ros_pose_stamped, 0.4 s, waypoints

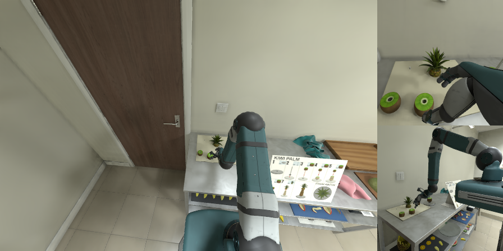R 574 43 85, 30 44 -85, 83 -56 0, 69, tips 15 5 125, 24 88 125, 7 89 126. Base. Camera 22 182 918, 71 8 -70, 11 -99 0
pose: {position: {x: 0.5744, y: 0.0425, z: 0.0848}, orientation: {x: -0.849, y: -0.451, z: -0.243, w: 0.128}}
gripper: {position: 0.0686}
thumb: {thumb_x: 0.0155, thumb_y: 0.0048, thumb_z: 0.1245}
index: {index_x: 0.0242, index_y: 0.0883, index_z: 0.1254}
middle: {middle_x: 0.0067, middle_y: 0.0885, middle_z: 0.1255}
base: {forward: 0.0000, left: 0.0000, turn_left: 0.000}

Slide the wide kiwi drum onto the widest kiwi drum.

pose: {position: {x: 0.5883, y: 0.0654, z: 0.0317}, orientation: {x: -0.839, y: -0.468, z: -0.243, w: 0.133}}
gripper: {position: 0.0687}
thumb: {thumb_x: 0.0155, thumb_y: 0.0047, thumb_z: 0.1245}
index: {index_x: 0.0242, index_y: 0.0882, index_z: 0.1254}
middle: {middle_x: 0.0067, middle_y: 0.0886, middle_z: 0.1255}
base: {forward: 0.0001, left: 0.0000, turn_left: 0.000}
